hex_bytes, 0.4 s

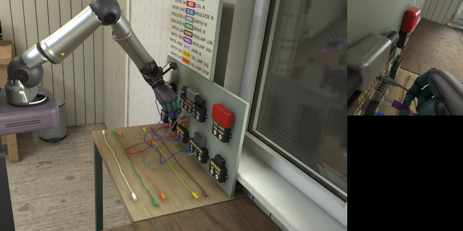R 55 537 1288, 39 92 3, 38 -13 -91, 0, tips 18 35 106, 19 55 108, 7 45 62, -10 43 56, -22 42 51. Base. Camera 742, 3 39 92, 100 -7 0

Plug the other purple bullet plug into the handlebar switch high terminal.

800800800800800800FFF800800800800800800800800800800800800800800800800800800
